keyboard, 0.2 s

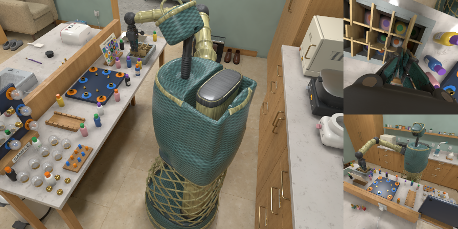R -260 928 1647, 5 100 -1, -28 0 -96, 3. Base. Camera 1015, 2 70 71, 100 -2 0

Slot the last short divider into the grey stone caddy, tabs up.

> d3 f3 j3 x3
